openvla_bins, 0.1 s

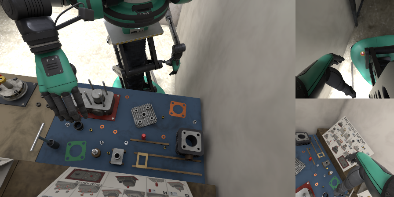R -190 -4 435, -6 48 88, 37 83 -43, 96, tips 15 -12 123, 21 106 124, 4 106 125, -13 107 122, -28 104 102. L 136 -221 1146, -52 -5 85, -60 -70 -40, 96, tips 15 12 123, 21 -106 124, 4 -106 125, -13 -107 122, -28 -104 102. Base. Camera 1522, 6 -48 -87

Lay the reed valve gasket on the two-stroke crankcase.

128 128 128 128 128 128 255 128 128 128 128 128 128 128 128 128 128 128 128 128 128 128 128 128 128 128 128 128 255 128 128 128 128 128 128 128 128 128 128 128 128 128 128 128 129 128 130
